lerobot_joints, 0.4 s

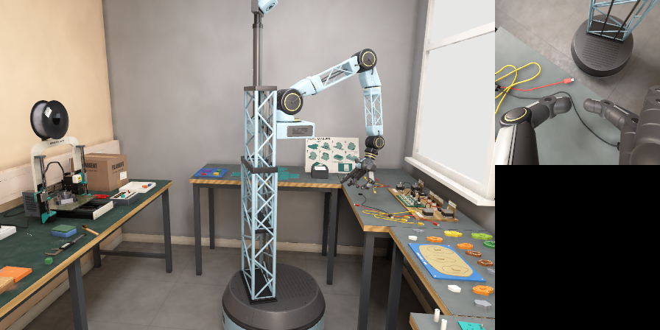R joints -6 59 -9 117 -5 26 -99, 485 -63 90, -36 -16 -92, -25 97 -8, 19, tips 0 -22 158, 30 122 159, 0 20 160, -30 122 160. Torso joints 738. Base. Camera -506 -1774 635, 19 96 -21, 98 -19 0
{"j1.pos": -5.8, "j2.pos": 59.2, "j3.pos": -8.6, "j4.pos": 117.1, "j5.pos": -4.8, "j6.pos": 25.7, "j7.pos": -98.7, "grip.pos": 12, "thumb_x.pos": 0.0, "thumb_y.pos": -22.1, "thumb_z.pos": 157.7, "index_x.pos": 30.3, "index_y.pos": 122.4, "index_z.pos": 159.1, "middle_x.pos": 0.0, "middle_y.pos": 19.9, "middle_z.pos": 160.2, "ring_x.pos": -30.3, "ring_y.pos": 121.7, "ring_z.pos": 159.7, "t1.pos": 738.1, "forward.pos": 0.0, "left.pos": 0.0, "turn_left.pos": 0.0}

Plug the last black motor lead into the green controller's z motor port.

{"j1.pos": -12.4, "j2.pos": 61.9, "j3.pos": -13.9, "j4.pos": 110.6, "j5.pos": 7.8, "j6.pos": 36.1, "j7.pos": -74.6, "grip.pos": 12, "thumb_x.pos": 0.0, "thumb_y.pos": -21.9, "thumb_z.pos": 157.7, "index_x.pos": 30.3, "index_y.pos": 124.5, "index_z.pos": 157.1, "middle_x.pos": 0.0, "middle_y.pos": 19.9, "middle_z.pos": 160.3, "ring_x.pos": -30.3, "ring_y.pos": 125.9, "ring_z.pos": 155.6, "t1.pos": 737.8, "forward.pos": 0.0, "left.pos": 0.0, "turn_left.pos": 0.0}
